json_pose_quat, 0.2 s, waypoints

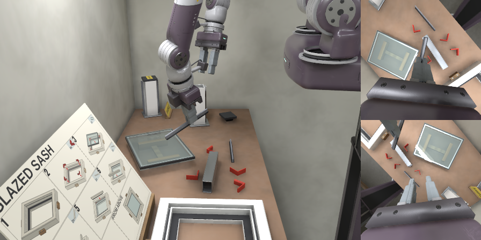R 399 -54 290, 11 31 -94, 92 -40 -2, 28. L 409 144 195, -10 -38 -92, -74 64 -19, 3. Base. Camera 193 1061 579, 24 -89 -38, -97 -25 -3
{"right": {"position": [0.399, -0.054, 0.290], "rotation": [0.103, -0.824, -0.540, -0.134], "gripper": 0.028}, "left": {"position": [0.409, 0.144, 0.195], "rotation": [0.123, 0.394, -0.897, 0.157], "gripper": 0.003}, "base": [0.000, 0.000, 0.000]}

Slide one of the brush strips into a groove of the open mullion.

{"right": {"position": [0.392, -0.058, 0.314], "rotation": [0.142, -0.784, -0.577, -0.179]}, "left": {"position": [0.401, 0.119, 0.220], "rotation": [0.153, 0.452, -0.857, 0.196], "gripper": 0.000}}
